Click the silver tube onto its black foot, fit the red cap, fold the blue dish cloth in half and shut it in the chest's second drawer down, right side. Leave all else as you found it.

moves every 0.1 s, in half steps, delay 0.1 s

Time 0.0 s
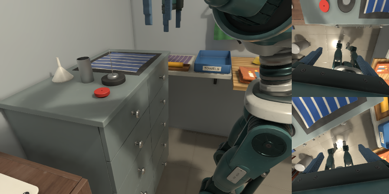C528 R528534476500600500555500583110e586492521 L510517404500600500555500584110e484478336

hold
R500506500 L500506500
R500520500e500518500 L500520500e500518500
R500536500e500536500 L500536500e500536500
R500544500e500544500 L500544500e500544500
R500538500e500540500 L500538500e500542500
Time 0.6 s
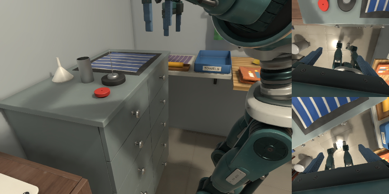C528 R528541476500600500555500583110e586499521 L510523404500600500555500584110e484484336

R500528500e500530500 L500528500e500532500
Re500514500
hold
hold
hold
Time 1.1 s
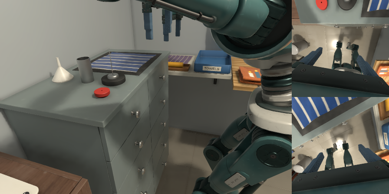C528 R528544476500600500555500583110e586502521 L510527404500600500555500584110e484488336

hold
B502499502
B510494509
B524487520
B537481532
B545477538
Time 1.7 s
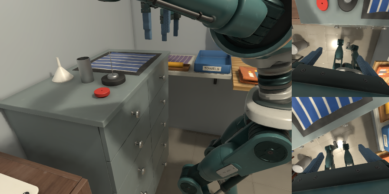C528 R522544479500600501552500586110e575502529 L506527407500600500551500586110e483488338

B545477538
B538481532
B524488521
B510495509
hold
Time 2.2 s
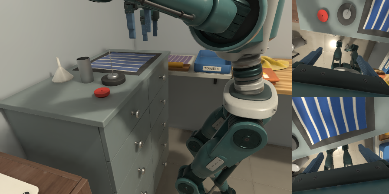C528 R501545489500600500542500591110e552503543 L494527415501600500541500591110e479488344

hold
hold
hold
hold
hold
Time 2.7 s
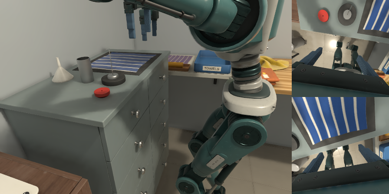C528 R502544488500600500542500591110e553503542 L494527415500600500542500591110e480488343

L478508507500494502472
L454516517500488504500
L431522526502484508500
L417526532502482510500
L411528534502480510500
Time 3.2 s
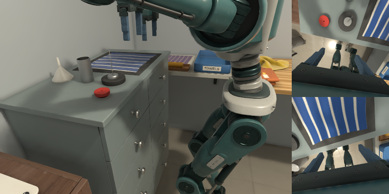C528 R502544488500600500542500591110e553503542 L484530419497600501533500594086e477491347

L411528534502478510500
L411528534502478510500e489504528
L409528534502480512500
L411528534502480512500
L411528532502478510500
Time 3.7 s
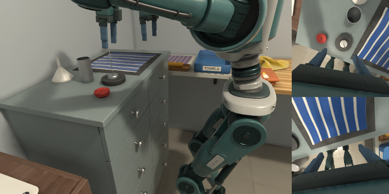C528 R502544488500600500542500591110e553503542 L460538428489599500514502599082e474493355

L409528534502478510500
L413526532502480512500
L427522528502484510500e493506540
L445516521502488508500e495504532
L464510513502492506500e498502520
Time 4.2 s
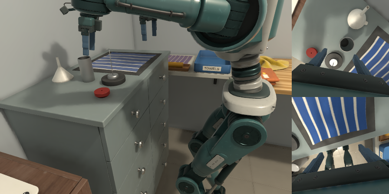C528 R502544488500600500542500591110e553502542 L439545436482598498496501600082e471496366

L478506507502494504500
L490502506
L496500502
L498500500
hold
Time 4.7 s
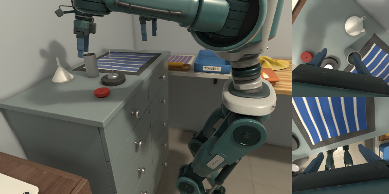C528 R502544488500600500542500591110e553502542 L434546437479598498492500600082e471496368

hold
hold
L505490524
L513482546
L517488560
L515500556
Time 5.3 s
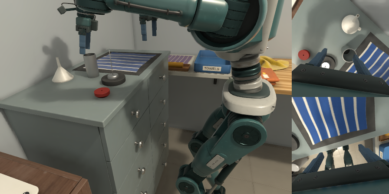C528 R502544488500600500542500591110e553502542 L436543445479598498492500600082e471495375

L511508540
L505508522
L502506508
L500504502
hold
